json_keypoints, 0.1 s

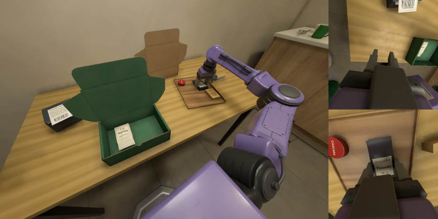R 504 -586 24, 17 -4 -98, -26 -96 0, 60. L 455 278 181, 15 -22 -96, -11 -97 21, 32. Base. Head -33 47. Camera 117 -43 449, 57 -37 -73, -54 -84 0
{"right": {"points": [483.3, -580.9, 142.4, 514.3, -547.5, 24.4, 493.2, -624.6, 24.1]}, "left": {"points": [437.3, 304.6, 296.6, 451.9, 252.4, 186.4, 457.8, 303.1, 175.5]}, "base": [0.0, 0.0, 0.000], "head": [-0.575, 0.825]}

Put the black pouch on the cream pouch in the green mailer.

{"right": {"points": [481.2, -576.0, 156.7, 512.0, -543.6, 38.7, 491.5, -618.7, 38.5]}, "left": {"points": [437.5, 304.7, 296.5, 452.0, 252.5, 186.3, 457.9, 303.2, 175.5]}, "base": [-0.1, 0.0, 0.000]}
